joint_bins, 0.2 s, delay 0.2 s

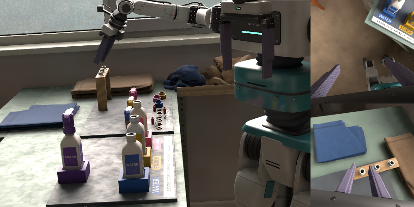R joints 100 117 -86 97 67 -78 -141, 270 -762 225, 27 -45 -85, -85 -52 0, 36. L joints 134 46 -105 113 -55 95 -115, 361 187 333, 0 0 -100, 0 -100 0, 128. Torso joints 392. Base. Camera 1236 1092 610, -53 -80 -27, -82 57 -6

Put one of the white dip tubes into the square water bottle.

128 129 126 130 126 130 132 71 128 128 128 128 128 128 128 255 128 128 128 128
